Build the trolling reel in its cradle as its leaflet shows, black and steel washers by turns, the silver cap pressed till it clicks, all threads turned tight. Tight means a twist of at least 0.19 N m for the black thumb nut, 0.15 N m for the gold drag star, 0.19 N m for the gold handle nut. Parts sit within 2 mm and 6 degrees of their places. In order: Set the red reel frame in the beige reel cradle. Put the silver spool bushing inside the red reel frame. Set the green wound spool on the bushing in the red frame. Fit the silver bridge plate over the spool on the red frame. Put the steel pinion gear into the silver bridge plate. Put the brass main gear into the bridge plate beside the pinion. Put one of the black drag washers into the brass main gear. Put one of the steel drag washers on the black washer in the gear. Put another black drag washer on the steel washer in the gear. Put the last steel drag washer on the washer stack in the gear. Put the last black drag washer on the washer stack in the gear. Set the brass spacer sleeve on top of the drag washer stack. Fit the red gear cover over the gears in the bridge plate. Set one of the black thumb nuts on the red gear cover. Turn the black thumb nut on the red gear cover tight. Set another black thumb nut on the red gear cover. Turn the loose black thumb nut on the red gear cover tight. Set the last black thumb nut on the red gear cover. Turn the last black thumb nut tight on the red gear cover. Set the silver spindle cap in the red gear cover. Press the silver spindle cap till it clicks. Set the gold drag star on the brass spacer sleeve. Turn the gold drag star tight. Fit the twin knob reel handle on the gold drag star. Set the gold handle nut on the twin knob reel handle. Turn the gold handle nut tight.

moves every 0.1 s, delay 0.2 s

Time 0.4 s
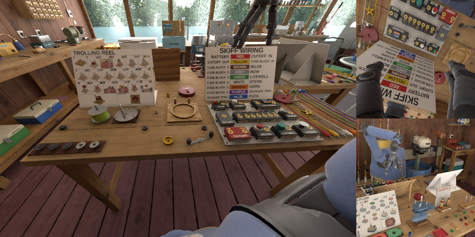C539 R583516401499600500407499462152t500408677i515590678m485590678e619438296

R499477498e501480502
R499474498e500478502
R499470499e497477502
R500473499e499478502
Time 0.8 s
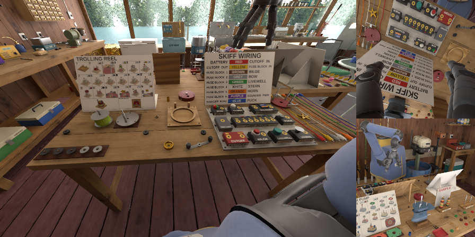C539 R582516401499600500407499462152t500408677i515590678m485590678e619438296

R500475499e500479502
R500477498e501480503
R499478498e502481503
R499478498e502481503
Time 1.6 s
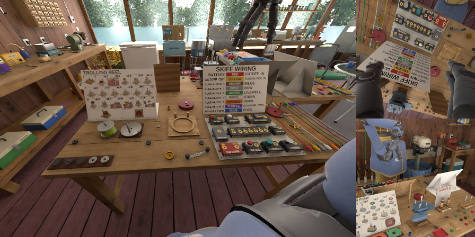C539 R582515401499600500407499462152t500408677i515590678m485590678e618438296

R499476498e501480503
R499478499e501480503
R499476499e501479502
R499476498e501479503
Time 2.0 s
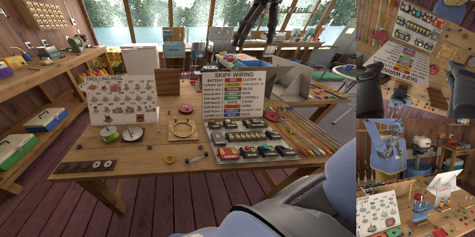C539 R582514401499600500407499462152t500408677i515590678m485590678e618437296

R500477498e502480503
R500477498e502480503
R499477499e501480503
R499477498e501480503
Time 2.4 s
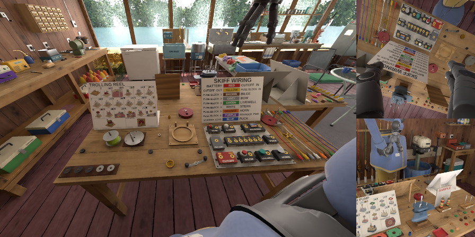C539 R582515401499600500407499462152t500408677i515590678m485590678e618437295

R499478498e501481503
R499477498e501480502
R499477498e501480503
R499476498e501480503
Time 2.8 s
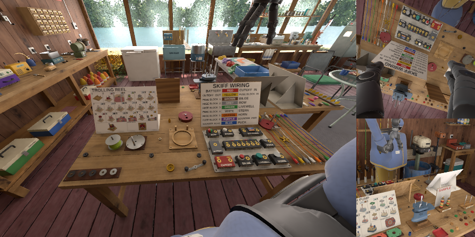C539 R582514401499600500407499462152t500408677i515590678m485590678e618437295

R499477498e502481503
R499478499e501481503
R500479499e502481503
R499482498e505483504
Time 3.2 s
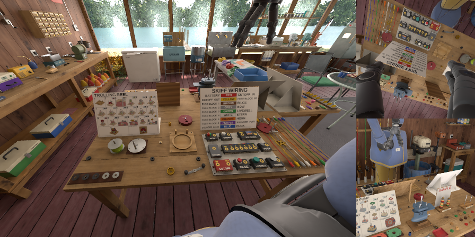C539 R582514401499600500407499462152t500408677i515590678m485590678e618437295

R499487498e506487504
R499492498e504493503
hold
hold
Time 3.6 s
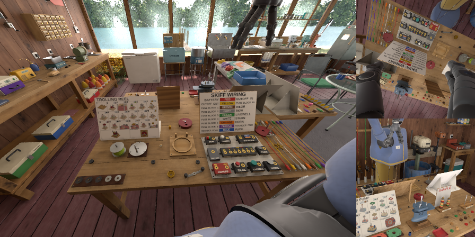C539 R582516401499600500407499462152t500408677i515590678m485590678e619438296

hold
R499496498
R500493498e501497503
R500489498e502492503
R499484498e502487503
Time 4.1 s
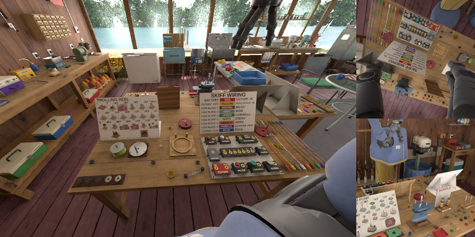C539 R582516401499600500407499462152t500408677i515590678m485590678e619437296

R499481498e501484503
R499476498e500481503
R499473498e498478503
R499471498e497477502
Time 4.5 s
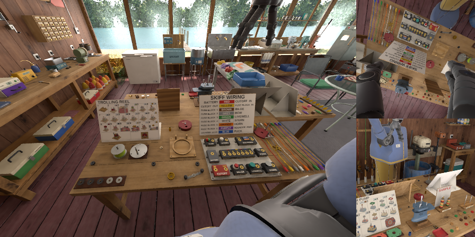C539 R582516401499600500407499462152t500408677i515590678m485590678e619437295

R499474498e499479503
R499477498e501480503
R499477499e500479503
R499475499e500479503
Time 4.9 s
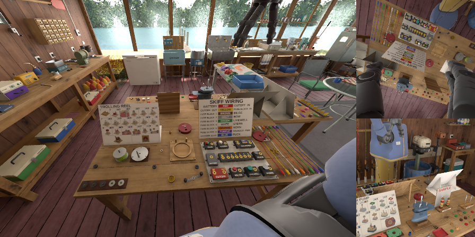C539 R582514401499600500407499462152t500408677i515590678m485590678e618436295

R499477498e502480503
R499477498e502480503
R499476498e501479503
R499476498e501480503
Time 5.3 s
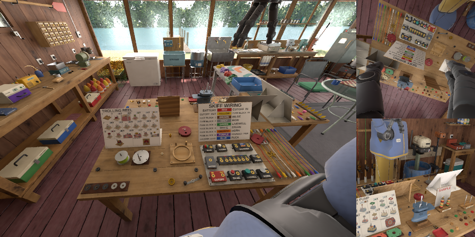C539 R582514401499600500407499462152t500408677i515590678m485590678e617436295

R499478498e502481503
R499477498e501480503
R499475498e500479503
R499476498e501480503
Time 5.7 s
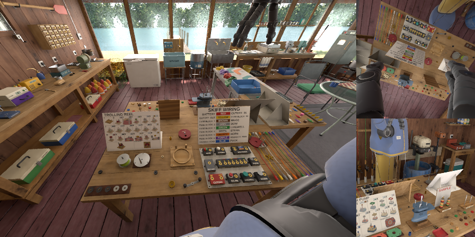C539 R582514401499600500407499462152t500408677i515590678m485590678e617436295

R499478498e502481503
R499478498e502481503
R499476498e501480503
R499476498e501480503
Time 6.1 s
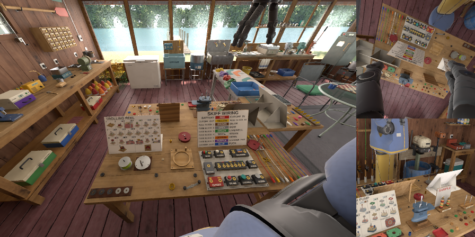C539 R582514401499600500407499462152t500408677i515590678m485590678e617436295

R499476498e501480503
R499478497e501480503
R499477498e501480503
R499477498e501480503
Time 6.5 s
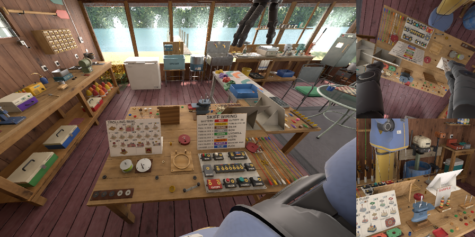C539 R582514401499600500407499462152t500408677i515590678m485590678e617436295

R499477498e501480504
R499477498e501480503
R499477498e501480503
R499478497e503481504
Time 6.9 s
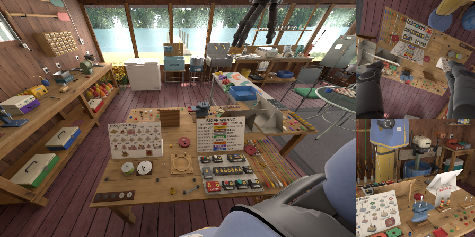C539 R582514401499600500407499462152t500408677i515590678m485590678e617436295

R499482497e506483505
R499488498e505488505
R499493498e502494504
R499496498
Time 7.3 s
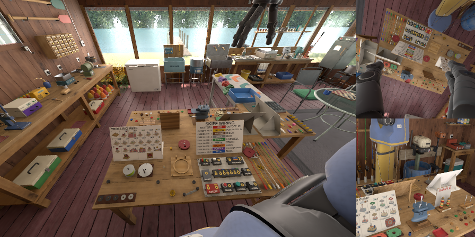C539 R582515401499600500407499462152t500408677i515590678m485590678e618437295

hold
hold
hold
hold
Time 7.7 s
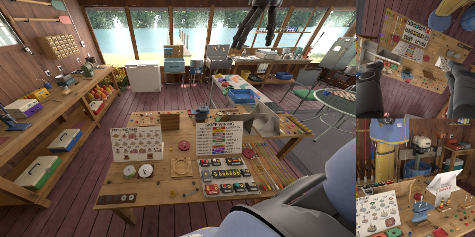C539 R582516401499600500407499462152t500408677i515590678m485590678e618437295

R500498498
R501498499
R502499499501500500500
R504499500502500501500
R506499500502499501500
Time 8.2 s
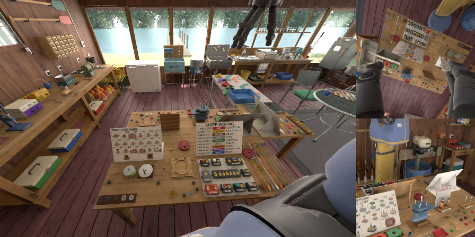C539 R583516401499600500407499462152t500408677i515590678m485590678e618437295

R508499501502499501500
R508500502502499502500
R509500503503499502500
R511500504503499502500
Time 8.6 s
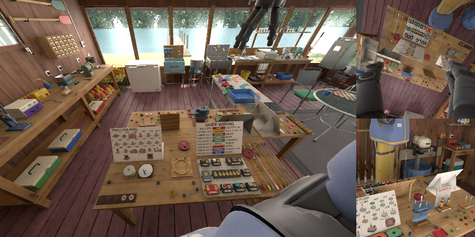C539 R585517403498600503408499461152t500408677i515590678m485590678e622439294

R513501504503499502500
R514502505504499502500e516509497
R515502506505499502500
R516501506505499503500
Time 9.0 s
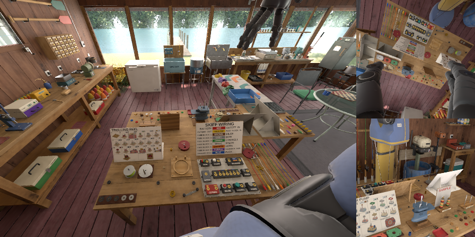C539 R591518405494600506409497460152t500408677i515590678m485590678e627442293

R516503507505499503500
R517504508505499503500
R518505509506499503500e523517496
R519505510506499504500e524518495
